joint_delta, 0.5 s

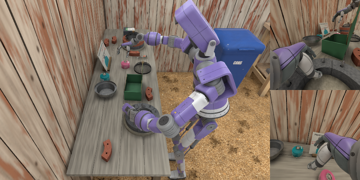R joints 41 67 -21 63 94 -40 -6, 541 -545 214, 31 29 -91, 93 -30 22, 69, tips 14 5 125, 21 89 126, 3 89 126, -13 89 122. L joints 72 34 -98 81 132 -13 -34, 457 -21 62, -21 -54 -82, -78 59 -19, 57, tips 16 -9 124, 20 -83 125, 3 -80 125, -12 -79 122. Torso joints 512. Base. Camera 432 927 1109, 0 -74 -67, -100 0 1

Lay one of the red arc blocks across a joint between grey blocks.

R500502501502500500502499t500500500i500500500m500500500r500500500 L776559150857646878568513t499505500i500494500m501491500r500490500 T499 B500500500
